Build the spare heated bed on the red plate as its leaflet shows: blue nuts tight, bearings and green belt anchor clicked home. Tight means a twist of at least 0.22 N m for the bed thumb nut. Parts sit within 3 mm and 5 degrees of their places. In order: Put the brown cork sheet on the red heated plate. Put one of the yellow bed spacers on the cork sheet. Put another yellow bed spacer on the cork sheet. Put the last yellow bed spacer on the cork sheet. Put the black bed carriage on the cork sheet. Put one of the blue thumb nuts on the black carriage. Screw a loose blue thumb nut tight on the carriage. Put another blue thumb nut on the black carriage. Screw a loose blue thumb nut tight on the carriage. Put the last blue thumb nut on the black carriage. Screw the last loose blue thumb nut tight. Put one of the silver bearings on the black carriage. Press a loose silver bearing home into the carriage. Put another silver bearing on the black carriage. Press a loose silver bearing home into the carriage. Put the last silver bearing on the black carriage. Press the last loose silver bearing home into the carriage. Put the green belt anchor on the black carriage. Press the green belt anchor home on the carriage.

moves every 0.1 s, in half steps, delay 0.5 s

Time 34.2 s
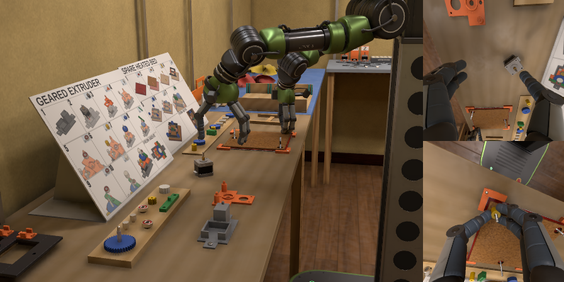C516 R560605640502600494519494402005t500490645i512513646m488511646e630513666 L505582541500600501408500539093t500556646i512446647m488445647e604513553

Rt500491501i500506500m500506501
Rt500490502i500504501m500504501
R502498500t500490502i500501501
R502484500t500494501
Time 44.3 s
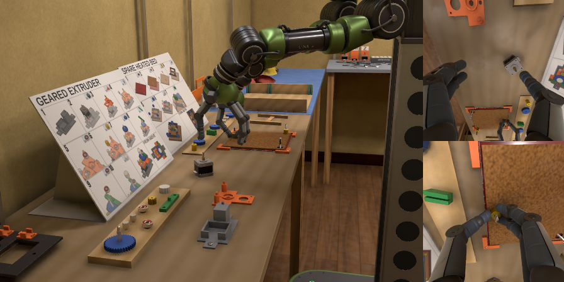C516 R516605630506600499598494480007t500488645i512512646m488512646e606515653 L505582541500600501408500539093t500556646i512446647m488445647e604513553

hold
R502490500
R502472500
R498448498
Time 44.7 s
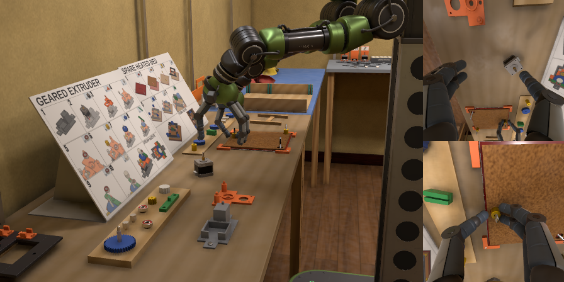C516 R516605630506600499598494480019t500482645i512519646m488518646e606515652 L505582541500600501408500539093t500556646i512446647m488445647e604513553

R494424492
R475428473
R443452443500500502500
R412480414500500504500
R390500396502498506500
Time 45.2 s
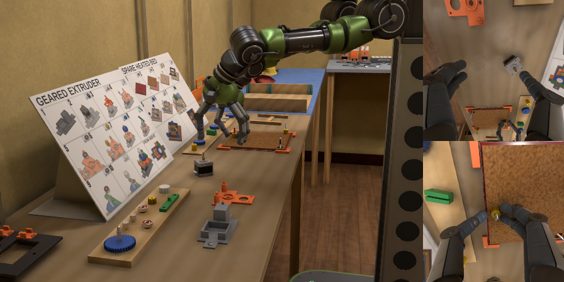C516 R516604630506600499598494480021t500481645i512519646m488519646e606515653 L505582541500600501408500539093t500556646i512446647m488445647e604513553

R384508390502498508500
R388510390
R404506404500500506500
R426504424500500506500
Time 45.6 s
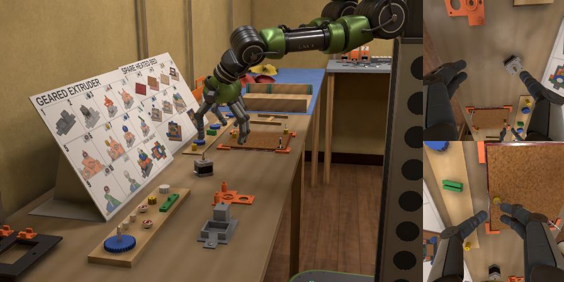C516 R513594627506600499598494480021t500481645i512519646m488519646e605515652 L505582541500600500408500539093t500556646i512446647m488445647e604513553

R451502449
R475500473
hold
hold
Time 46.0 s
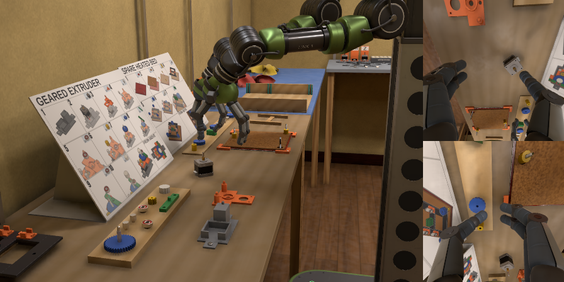C516 R495595610503600500598497481021t500481645i512519646m488519646e585511642 L504582541500600500408500539093t500556646i512446647m488445647e604513553

hold
hold
R500510502
R500522502
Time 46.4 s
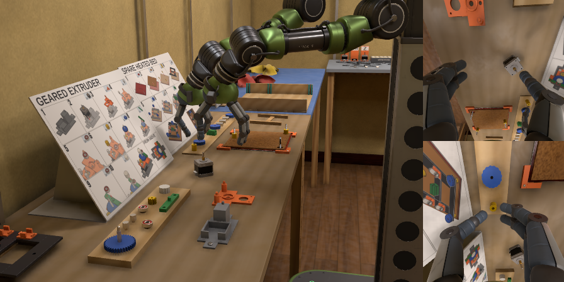C516 R485595600501600500598499481021t500481645i512519646m488519646e572505634 L505582541500600501408500539093t500556646i512446647m488445647e604513553

R500532504
R502536502
R502536502
R502532502500500502500
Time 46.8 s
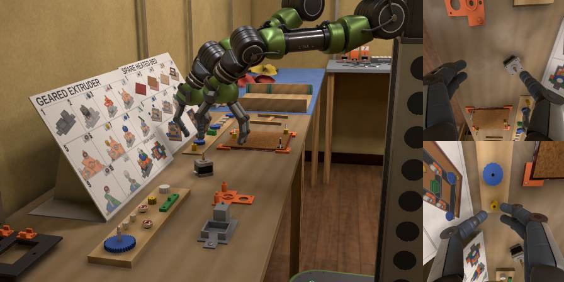C516 R484595600500600500598500481021t500481645i512519646m488519646e572505634 L505582541500600501408500539093t500556646i512446647m488445647e604513553

R504522502
R504512502
hold
Rt500502500i500496500m500496500
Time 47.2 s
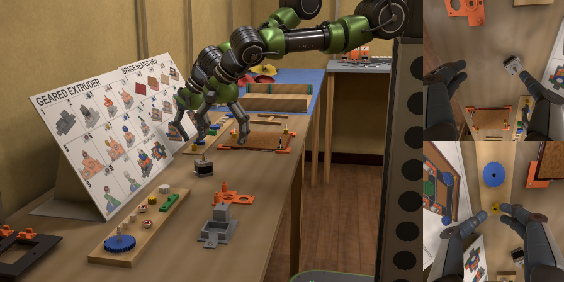C516 R484600600500600500598500481021t500481645i512519646m488519646e569503632 L505582541500600501408500539093t500556646i512446647m488445647e604513553

Rt500503500
Rt500503501i500496500m500496500
Rt500503501i500496500m500495500
Rt500504500i500496500
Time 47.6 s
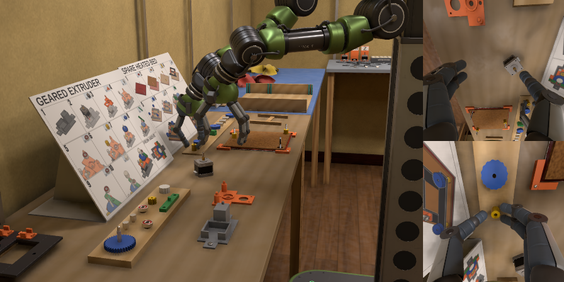C516 R484604600500600500598500481021t500481645i512519646m488519646e566501631 L505582541500600501408500539093t500556646i512446647m488445647e604513553

Rt500505500i500496500m500495500
Rt500505500i500496500
Rt500503499i500498499m500498499
Rt500506497i500495498m500496498
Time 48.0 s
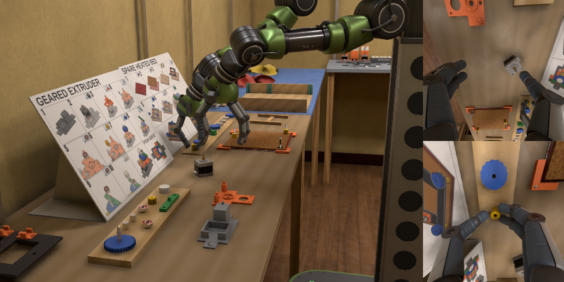C516 R484604600500600500598500481016t500483645i512516646m488515646e565501630 L505582541500600501408500539093t500556646i512446647m488445647e604513553

Rt500509495i500493497m500493497
hold
Rt500508497i500492497m500492497
Ri500491497
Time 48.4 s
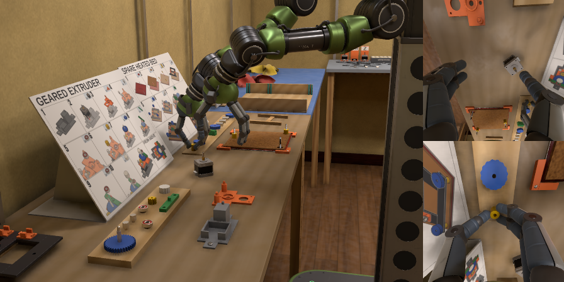C516 R484604600500600500598500481008t500487646i512513647m488511647e565501630 L505582541500600501408500539093t500556646i512446647m488445647e604513553

R502498500
Ri500492497
hold
hold
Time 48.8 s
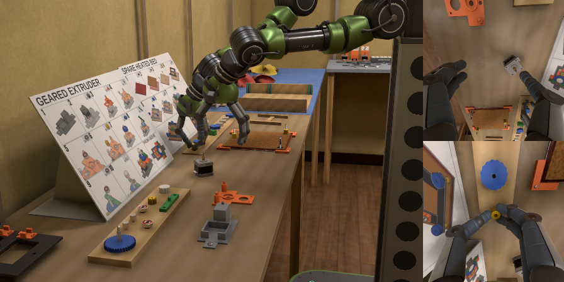C516 R484604600500600500598500481005t500489644i512512646m488511646e565501630 L505582541500600501408500539093t500556646i512446647m488445647e604513553

R502484502
R504466502
R516444502
R534432501
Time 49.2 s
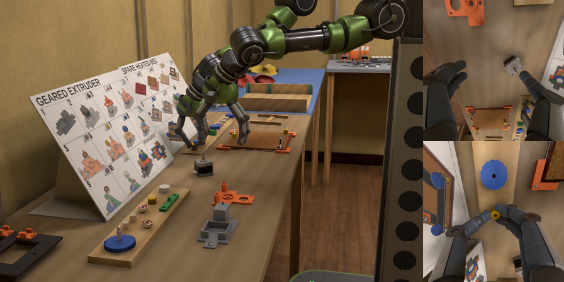C516 R484604600500600500598500481005t500489644i512511646m488510646e565500630 L505582541500600501408500539093t500556646i512446647m488445647e604513553

R572444497500500498500
R606462496500500496500
R636482497
R650492495498500494500
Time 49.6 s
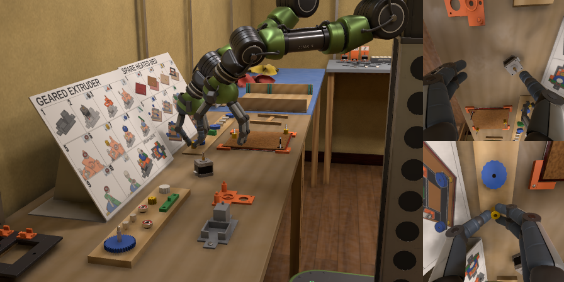C516 R484602600500600500598500481005t500489645i512511646m488510646e567502631 L505582541500600501408500539093t500556646i512446647m488445647e604513553

R658496497
R658498497498500494500
R660500497
R656500495498500494500
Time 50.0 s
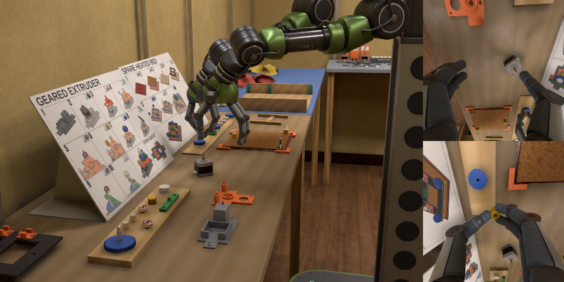C516 R495594600500600500598500481005t500489645i512511646m488510646e580509637 L505582541500600501408500539093t500556646i512446647m488445647e604513553

R648500497
R632498497500500494500
R608500498
R580498498500500496500
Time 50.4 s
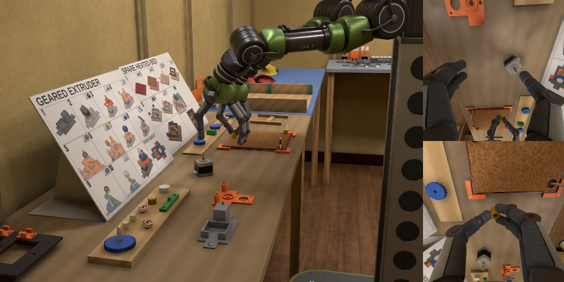C516 R519593599503600499598497481005t500489645i512511646m488510646e599514645 L505582541500600501408500539093t500556646i512446647m488445647e604513553

R550500499
hold
hold
hold
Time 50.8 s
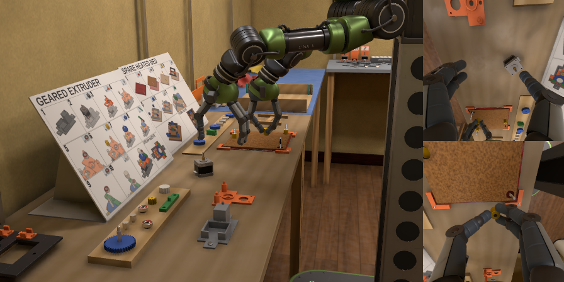C516 R541593598505600499598495481005t500489645i512511646m488510646e612516656 L505582541500600501408500539093t500556646i512446647m488445647e604513553

hold
hold
R502502504
R504504508
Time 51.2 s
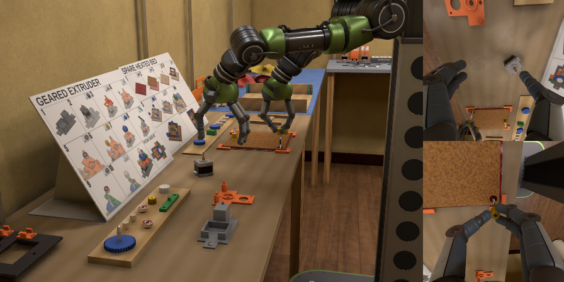C516 R549593598506600499598494481005t500489645i512511646m488510646e615515660 L505582541500600501408500539093t500556646i512446647m488445647e604513553

R504506512
R504508512
R504510510
R502512506
R502512502
R502514500
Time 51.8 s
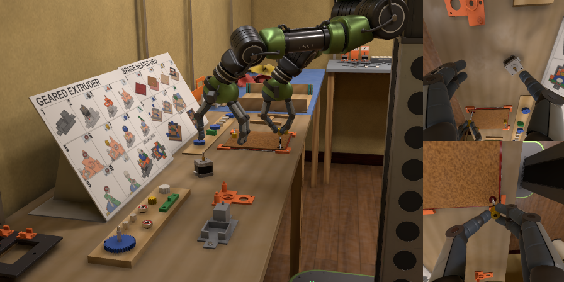C516 R549593599506600499598494481005t500489645i512511646m488510646e616515660 L505582541500600501408500539093t500556646i512446647m488445647e604513553

R502514500
R502514500
R502514500
R500514500
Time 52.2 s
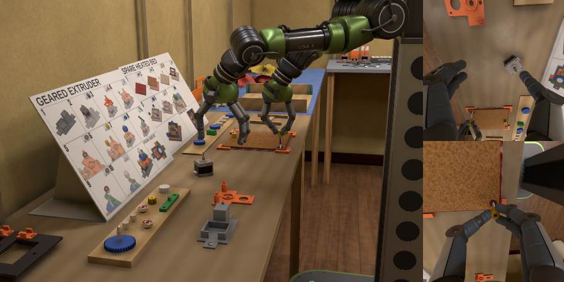C516 R550595600506600499598494481005t500489645i512511646m488510646e616515661 L505582541500600501408500539093t500556646i512446647m488445647e604513553

R502514500
R502516502
R502516500
R502514500
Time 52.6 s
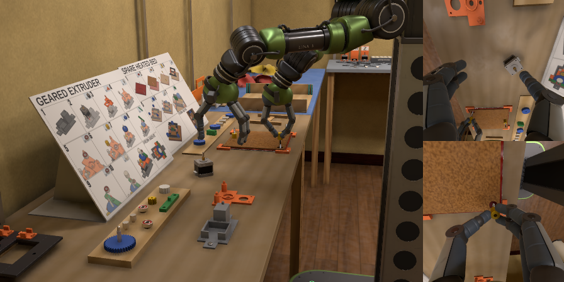C516 R550597600506600499598494481005t500489645i512511646m488510646e616515661 L505582541500600501408500539093t500556646i512446647m488445647e604513553

R500514500
R500514500
R500514500
R502514500
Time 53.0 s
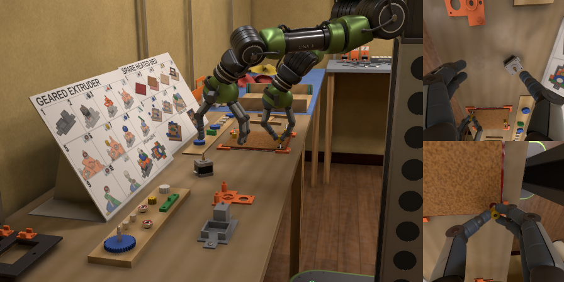C516 R550600600506600499598494481005t500489645i512511646m488510646e615515660 L505582541500600501408500539093t500556646i512446647m488445647e604513553

R502514500
R502514500
hold
hold
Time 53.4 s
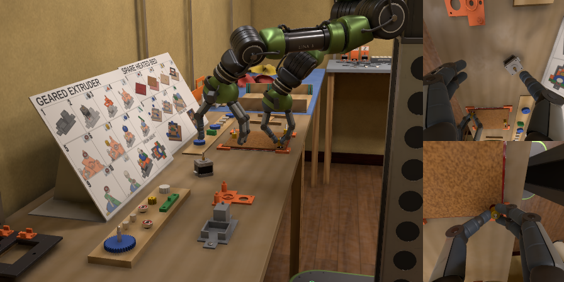C516 R550602600506600499598494481005t500489645i512511646m488510646e615515659 L505582541500600501408500539093t500556646i512446647m488445647e604513553

hold
hold
Rt500504499i500496499m500497499
Rt500500499i500499500m500499500
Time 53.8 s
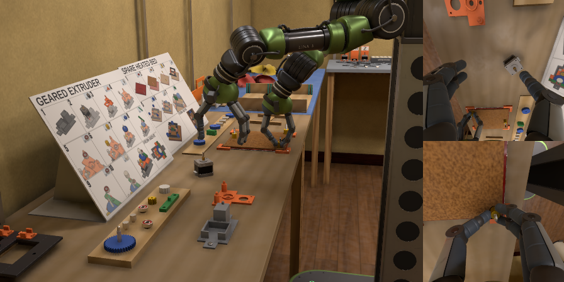C516 R550604600506600499598494481005t500489645i512511646m488510646e614515659 L505582541500600501408500539093t500556646i512446647m488445647e604513553

Rt500498500i500501500m500502500
Rt500497500i500503500m500503500
Rt500496500i500504499m500504499
Rt500494501i500506500m500507500
Rt500493501i500505500
Rt500492501
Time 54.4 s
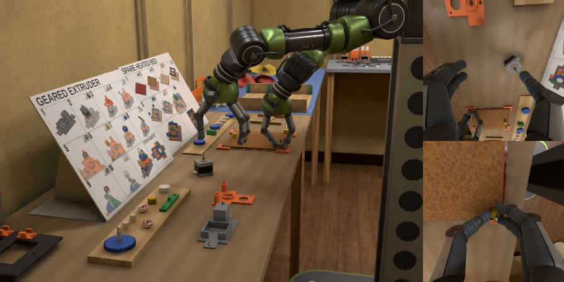C516 R550605600506600499598494481006t500488645i512512647m488510646e614515659 L505582541500600501408500539093t500556646i512446647m488445647e604513553

Rt500493501
Rt500494501
R500492502t500495501
R500474502
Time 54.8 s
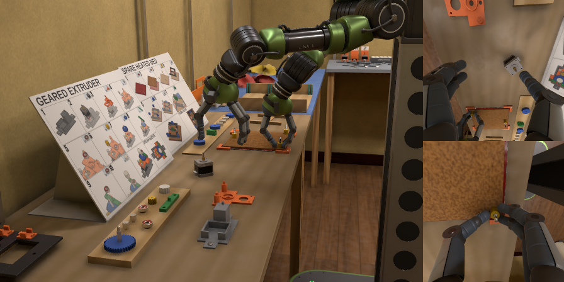C516 R550605600506600499598494481015t500484644i512516646m488516646e614515659 L505582541500600501408500539093t500556646i512446647m488445647e604513553

R502450506t500498501
R502426514500502500500t500503500
R501424542500510500500t500504500
R500440586500522502500
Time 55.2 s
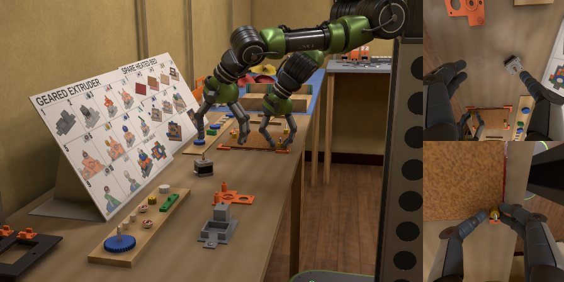C516 R550605600506600499598494481023t500479645i512519646m488518646e614515659 L505582541500600501408500539093t500556646i512446647m488445647e604513553

R499460626502532502500
R501474656502538502500
R501480668504542502500
R500484674504542504500
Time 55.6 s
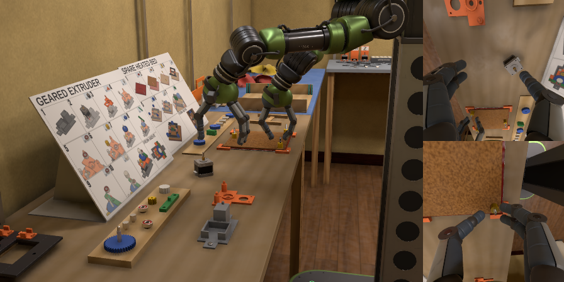C516 R549597601506600499598494480024t500477646i512519646m488518646e616515661 L505582541500600501408500539093t500556646i512446647m488445647e604513553

R500486676504544504500
R502486676504544504500
R502486676504544504500
R500486676504544504500
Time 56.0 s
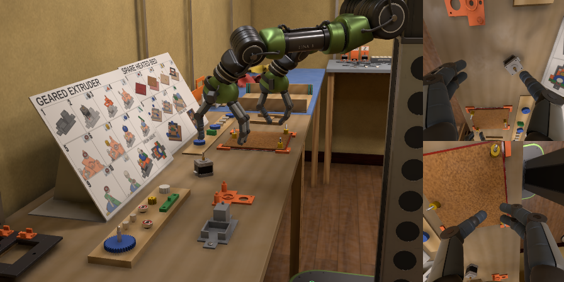C516 R549590620505600498593494464022t500480646i512519646m488519646e625513667 L505582541500600501408500539093t500556646i512446647m488445647e604513553

R500486678504544504500
R498486680504544504500
R498486676504542502500
R499486666504540502500
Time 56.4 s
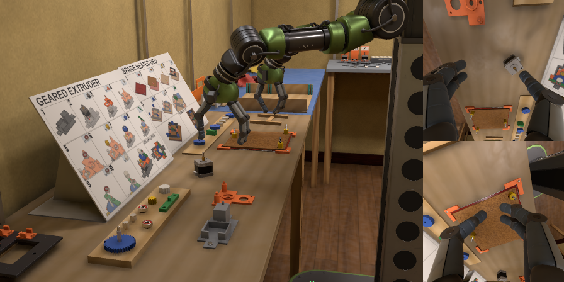C516 R549588647504600498583496444022t500480646i512519646m488519646e639510665 L505582541500600501408500539093t500556646i512446647m488445647e604513553

R499488646504536502500
R500490616504528502500
R500494580504520502500
R501496546
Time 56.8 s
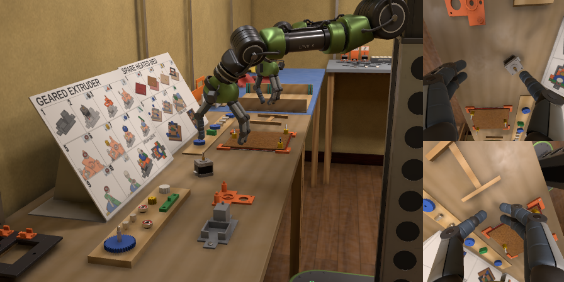C516 R548586674501600498567498426022t500480646i512519646m488519646e643510651 L505582541500600501408500539093t500556646i512446647m488445647e604513553

hold
hold
hold
R502500500500500500500
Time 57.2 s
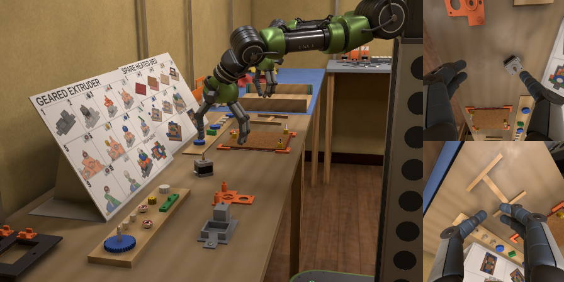C516 R548584696500600499552499415022t500480646i512519646m488519646e634512643 L505582541500600501408500539093t500556646i512446647m488445647e604513553

hold
hold
hold
B500502500
B501508500
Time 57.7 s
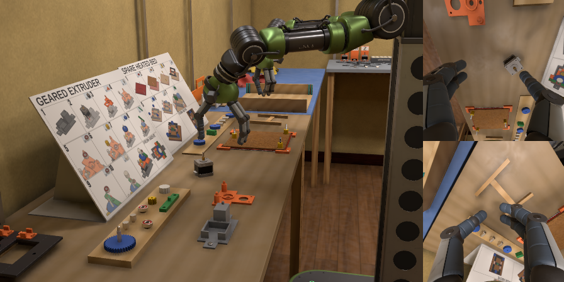C516 R548584700500600500550500413022t500480646i512519646m488519646e631513643 L505582541500600500408500539093t500556646i512446647m488445647e604513553

B503517500
B505526500
R496496492 B507535500
B508543500
B509551500
B510556500
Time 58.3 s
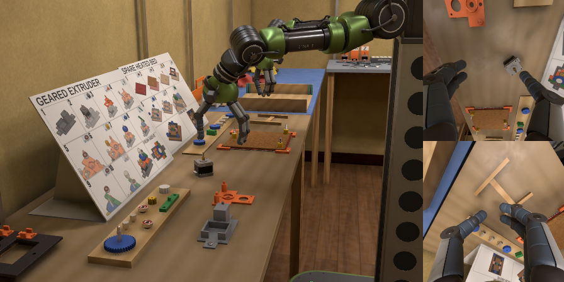C516 R548584699500600499550500413022t500480646i512519646m488519646e630513641 L504582540500600500408500539093t500556646i512446647m488445647e603513552

B511561500
B511564500
B512567500
B512568500
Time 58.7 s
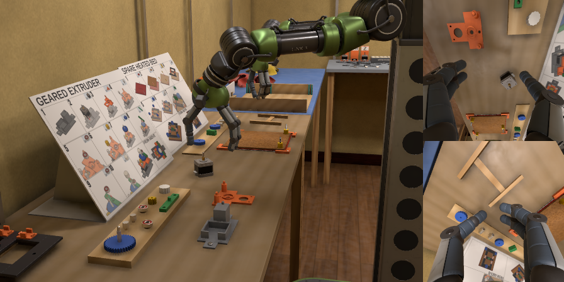C516 R540584684500600499550500413022t500480646i512519646m488519646e624513629 L497582525500600500408500539093t500556646i512446647m488445647e597513540

B513568500
B512567500
B512565500
B511561500
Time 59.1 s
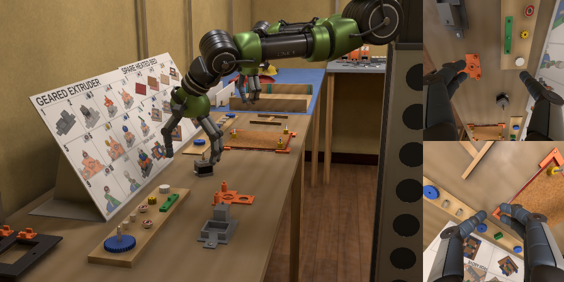C516 R529584660500600500550500413022t500480646i512519646m488519646e613513606 L486582502500600500408500539093t500556646i512446647m488445647e586513516

B510556500
B509550500
B508543500
B507535500
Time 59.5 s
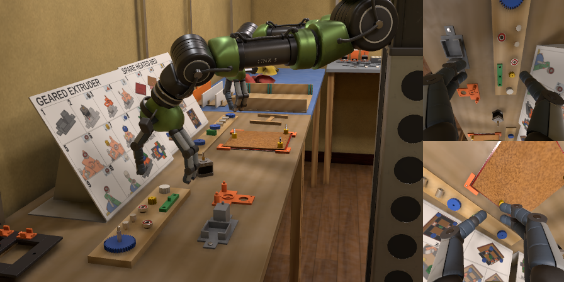C516 R516584634500600500550500413022t500480646i512519646m488519646e601513580 L473582475500600501408500539093t500556646i512446647m488445647e574513490

B505527500
B503518500
B501509500
hold
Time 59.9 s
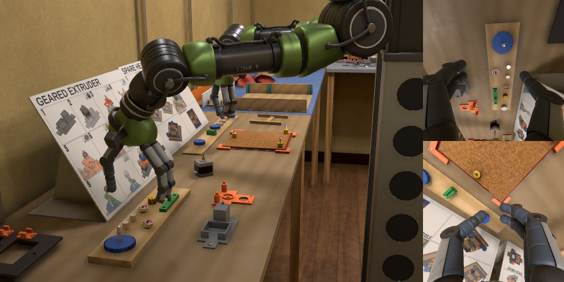C516 R506584613500600500550500413022t500480646i512519646m488519646e590513558 L463582454500600501408500539093t500556646i512446647m488445647e563513468

hold
hold
hold
hold
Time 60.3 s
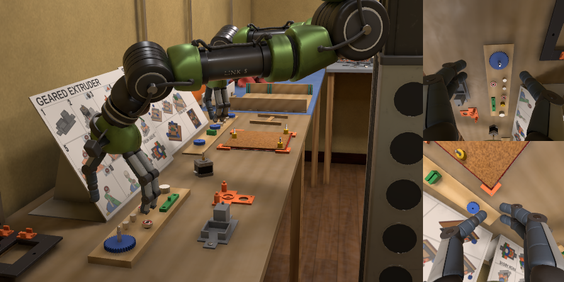C516 R501584603500600500550500413022t500480646i512519646m488519646e585513547 L458582444500600501408500539093t500556646i512446647m488445647e558513457

hold
hold
hold
hold
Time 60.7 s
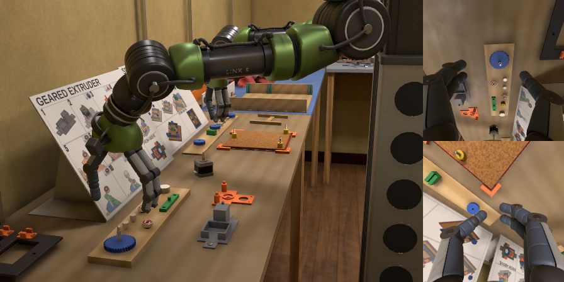C516 R502584604500600499550500413022t500480646i512519646m488519646e584513546 L459582445500600500408500539093t500556646i512446647m488445647e558513457

L484498502500498500500t500503500i500497500m500497500
L464500501500496500500t500511500i500489500m500489500
L428502499500492500500t500514500i500486500m500486500
L398504498500488500500
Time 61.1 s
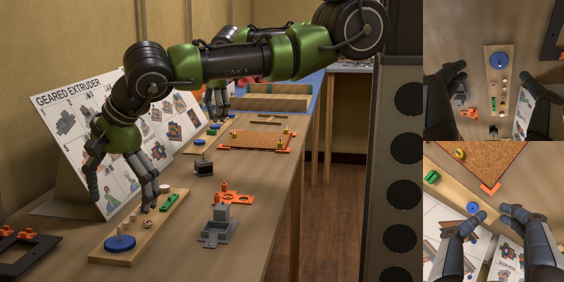C516 R502584603500600500550500413022t500480646i512519646m488519646e584513546 L458582445500600501408500539093t500556646i512446647m488445647e558513457

L372508499500484500500
L358510501500484500500
L358518503500486502500
L362526501498488502500
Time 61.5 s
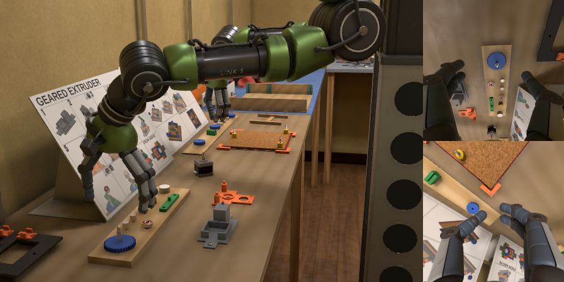C516 R502584604500600500550500413022t500480646i512519646m488519646e584513546 L455582445500600501408500538106t500563646i512439647m488439647e556513456

L372536501
L384542500
L406540500
L430534501
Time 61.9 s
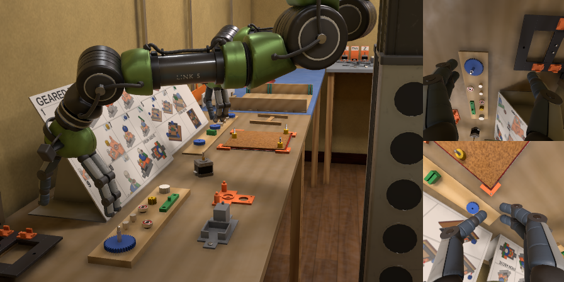C516 R502584603500600500550500413022t500480646i512519646m488519646e584513546 L436584445501600501405501531122t500571646i512431647m488431647e540515452

L458520501
hold
L494502500
hold
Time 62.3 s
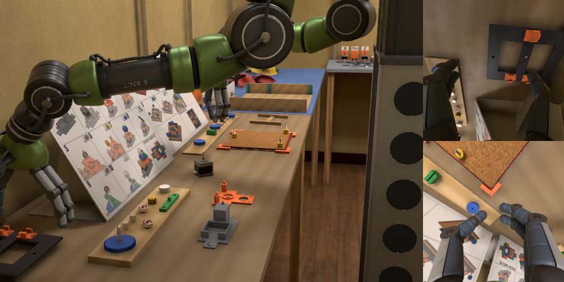C516 R502584604500600500550500413022t500480646i512519646m488519646e584513546 L416590445501600500404501527122t500571646i512431647m488431647e519514450

hold
hold
L502518500
L502536502502500500500
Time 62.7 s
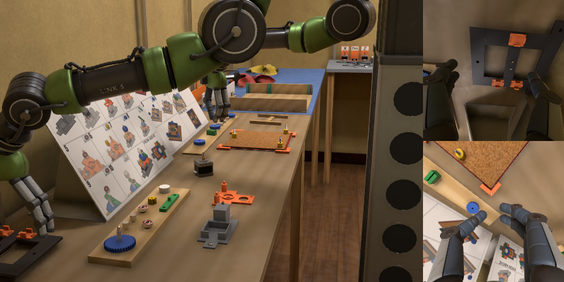C516 R502584603500600500550500413022t500480646i512519646m488519646e585513546 L408593445500600500404500527122t500571646i512431647m488431647e508512449

L502550502
L502556502
L500554500
L502550500
